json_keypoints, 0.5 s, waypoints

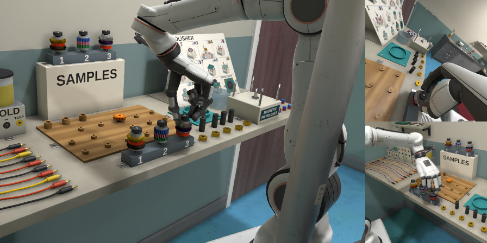R 500 25 95, -2 -1 -100, -1 -100 1, 32, tips 21 40 177, 33 92 178, 9 93 178, -14 57 94, -30 55 85. Base. Camera -360 558 463, 80 -49 -36, -49 -87 10
{"arm": {"points": [502.6, 25.4, 215.4, 500.5, 50.3, 95.2, 500.2, -1.2, 95.6], "thumb": [21.4, 39.6, 176.6], "index": [33.3, 91.9, 178.0], "middle": [8.8, 93.0, 178.4], "ring": [-13.8, 57.1, 93.7], "little": [-30.0, 55.5, 84.7]}, "base": [0.0, 0.0, 0.000]}

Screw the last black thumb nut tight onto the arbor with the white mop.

{"arm": {"points": [499.4, 25.5, 215.5, 477.1, 38.8, 95.7, 519.4, 11.3, 95.4], "thumb": [20.9, 40.8, 176.9], "index": [33.9, 92.7, 177.9], "middle": [8.8, 92.2, 178.5], "ring": [-13.9, 57.1, 93.8], "little": [-29.6, 55.5, 84.7]}, "base": [-0.1, 0.1, 0.000]}
